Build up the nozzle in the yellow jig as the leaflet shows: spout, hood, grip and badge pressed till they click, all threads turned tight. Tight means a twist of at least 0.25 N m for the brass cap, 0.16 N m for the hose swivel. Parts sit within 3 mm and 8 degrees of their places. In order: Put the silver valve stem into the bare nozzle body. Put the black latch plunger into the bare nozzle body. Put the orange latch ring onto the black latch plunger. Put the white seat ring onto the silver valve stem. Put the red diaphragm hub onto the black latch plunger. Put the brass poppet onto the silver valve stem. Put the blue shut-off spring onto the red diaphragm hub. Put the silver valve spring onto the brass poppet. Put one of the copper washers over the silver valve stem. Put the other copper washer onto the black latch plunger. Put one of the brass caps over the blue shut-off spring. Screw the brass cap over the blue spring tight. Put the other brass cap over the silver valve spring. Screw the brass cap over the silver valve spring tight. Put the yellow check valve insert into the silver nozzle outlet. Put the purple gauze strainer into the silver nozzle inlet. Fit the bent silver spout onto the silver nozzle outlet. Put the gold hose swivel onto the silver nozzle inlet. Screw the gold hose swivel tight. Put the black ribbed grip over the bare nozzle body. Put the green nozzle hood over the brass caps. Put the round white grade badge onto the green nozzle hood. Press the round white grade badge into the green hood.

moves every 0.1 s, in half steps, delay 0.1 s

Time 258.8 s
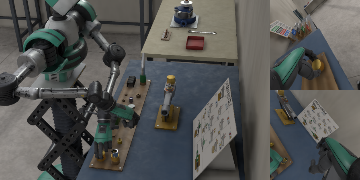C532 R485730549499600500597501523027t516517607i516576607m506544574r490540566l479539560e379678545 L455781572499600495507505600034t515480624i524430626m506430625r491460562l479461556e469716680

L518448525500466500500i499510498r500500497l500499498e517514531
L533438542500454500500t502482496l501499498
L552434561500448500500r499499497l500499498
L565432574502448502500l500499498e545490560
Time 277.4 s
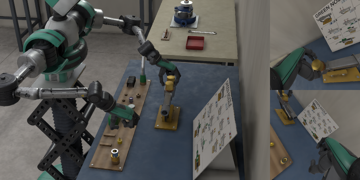C532 R485730549499600500597501523027t516517607i516576607m506544574r490540566l479539560e379679545 L537744658504600498402504480046t515484624i523422626m506423626r490460566l479461559e492700738

hold
hold
hold
Lt500498500i500503500m501503500
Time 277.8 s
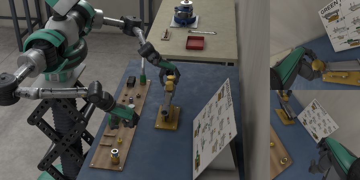C532 R485730550499600500597501523027t516517607i516576607m506544574r490540566l479539560e379679545 L537744659504600499403504477046t515484624i523422626m506423626r490460566l478461560e492699737

L500500498500504500500t500495500i500506500m501506500
L500500500500506500500
L500500502500516500500t500496500i500506500m500506500
L500500502500550500500t500501500i500506500m500501500
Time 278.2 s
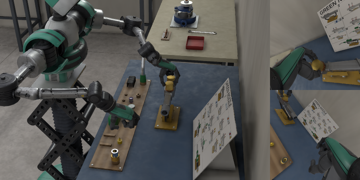C532 R485730549499600500597501523027t516517607i516576607m506544574r490540566l479539560e379679545 L537744658504600499402504479038t515481624i523427626m507427626r490460566l478461560e492699738

L500500502500586500500t500496499i500503499m499503498
L498500502500606500500t501483497i499508498m499508497r500500498l500499498e477478583
L498498502500610500500t502471492i499513496m499513495r500500497l501500497
L500498502500604500500t502469490i498516495m500514495l501499497e484472550
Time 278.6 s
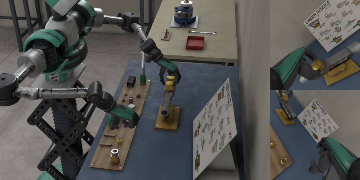C532 R485730550499600500597501523027t516517607i516576607m506544574r490540566l479539560e379679545 L537745659502600498408503539034t516479624i524429626m506429625r490460565l478461559e488696753

L500498502500596500500i498518495m500516495r500500497l501499497
L502498502498592498500t501471491r500500497
L502498502498590498500l500500498
L502498502498590500500r500500497l500500498
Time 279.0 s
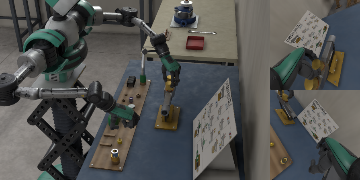C532 R485730549499600500597501523027t516517607i516576607m506544574r490540566l479539560e379679545 L538745659500600497446502584033t516477624i524429625m506430625r490460562l479460556e487693756

L504498501500596500500
L504500501500602500500r500499497l500499498
L504500499500608500500e529500404
L504500499500608500500
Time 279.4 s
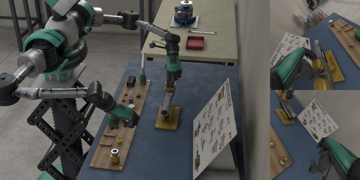C532 R485730549499600500597501523027t516517607i516576607m506544574r490540566l479539560e378679545 L538745658498600498520503598033t517477624i524429625m506430625r490459558l479459553e492696742

L504500499500606502500t500471490r500499498l500499498
L504502499500600502500e512468352
L502502500500570500500
L502500500502532500500t499472490r499499499
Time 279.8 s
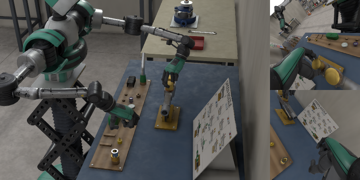C532 R485730550499600500597501523027t516517607i516576607m506544574r490540566l479539560e379678545 L538745658496600499575504566033t517477624i524428625m506430625r490458557l478458551e496692721

hold
L502500502500502500500
hold
L502500500
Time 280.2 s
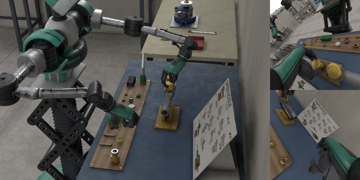C532 R485730550499600500597501523027t516517607i516576607m506544574r490540566l479539560e379679545 L538745658496600499584504555033t516477624i524428625m506430625r490458556l478458551e495690714

hold
hold
Lt498471491r500499500
hold
L502500500500498500500t499485497i499510498m500508498
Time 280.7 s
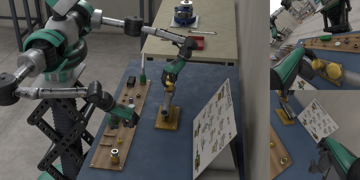C532 R485730550499600500597501523027t516517607i516576607m506544574r490540566l479539560e379679545 L538745658496600499584504555033t516477624i524428625m506430625r490457556l478458551e495690714

L502500500500496500500t501500500i500500501m500501500r500501500
L502500502502474500500t501501500i500499500m500499500r500501500
L503500504502438500500t501501500i500498500m500499500
L501500506500408500500t500501499i499498499m500498499
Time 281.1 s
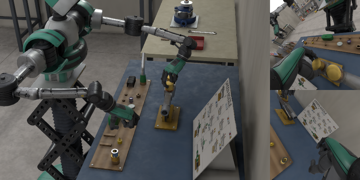C532 R485730549499600500597501523027t516517607i516576607m506544574r490540566l479539560e379679545 L538745658497600500576503565037t516479624i525426626m506428626r490458556l478458551e496691718

L500498508498394500500t500502500i499498500m500498500e478514639
L497496507498392500500t499505500i499495500m500494500r500501503l500501503e472500627
L495498503496394501500i499496500m500494500r500501504
L494500499496398501500r500501508l501502506
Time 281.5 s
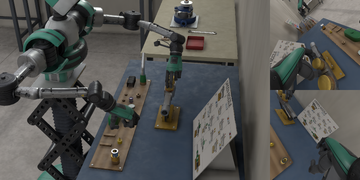C532 R485730550499600500597501523027t516517607i516576607m506544574r490540566l479539560e379678545 L538745659498600498514502599044t516482624i524422626m506424626r490459558l478459552e492694744

L496498499498404500500i500501499m500499499l500501504
L496498499498412500500i500502500m500501500l500500503
L496500499498412500500r500500502l500500502e489508517
L496500499498408500500r500500502
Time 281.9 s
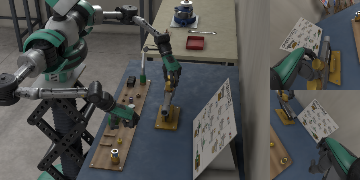C532 R485730549499600500597501523027t516517607i516576607m506544574r490540566l479539560e379679545 L537745659500600497450503586047t516484624i523422625m506421625r490459564l478460557e488691756

L498498498498402500500
L500498498500396500500l501500501
L502500498500390500500
L501500496500386500500
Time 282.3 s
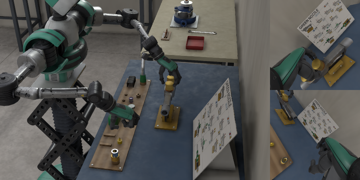C532 R485730550499600500597501523027t516517607i516576607m506544574r490540566l479539560e379678545 L537745659503600497403503524047t516484624i523422626m506422626r490459566l479460559e490696749

L499500496500400500500l500501501e524516409
L498500498502440502500
hold
L499500504502496502500
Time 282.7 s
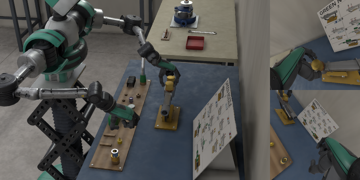C532 R485730549499600500597501523027t516517607i516576607m506544574r490540566l479539560e379679545 L537745658504600498403504478047t516484624i523422626m506422626r490459566l478461560e493698738

hold
Lt499497501i500504500m500504500
Lt499496501i500506500m500505500
L500500498500504500500t500495500m500505500
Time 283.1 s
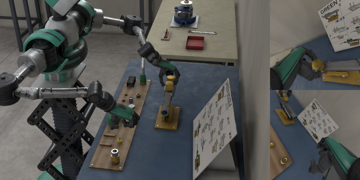C532 R485730550499600500597501523027t516517607i516576607m506544574r490540566l479539560e379679545 L537745659504600499403503477044t515483625i523424626m506424626r490459566l478461560e493698738

L500500500500508500500t500495500m500505500
L500500502500522500500t500494500i500500499m500505500
L500500502500558500500t500499499i500503499m500501499
L500500502500590500500t501487497i500509499m500506498r500500498l501499499
